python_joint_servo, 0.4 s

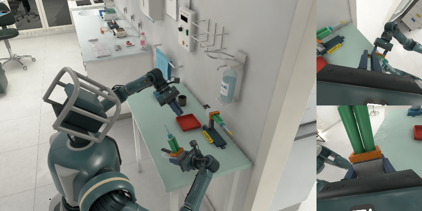R joints 40 17 -27 91 -83 92 -63, 437 -6 97, -28 86 -42, 94 33 6, 58. L joints 85 37 -50 101 -86 83 3, 495 68 293, 30 -62 -73, -88 -47 4, 10. Torso joints 350. Base. Camera -26 -764 1000, 37 74 -56, 89 -46 -3
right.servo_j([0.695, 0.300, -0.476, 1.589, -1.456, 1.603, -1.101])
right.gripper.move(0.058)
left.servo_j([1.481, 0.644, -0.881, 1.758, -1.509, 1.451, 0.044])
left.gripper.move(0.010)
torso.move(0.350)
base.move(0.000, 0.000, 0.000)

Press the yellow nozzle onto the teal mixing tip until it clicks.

right.servo_j([0.695, 0.300, -0.475, 1.589, -1.455, 1.603, -1.100])
right.gripper.move(0.048)
left.servo_j([1.317, 0.768, -0.680, 1.999, -1.318, 1.312, -0.247])
left.gripper.move(0.000)
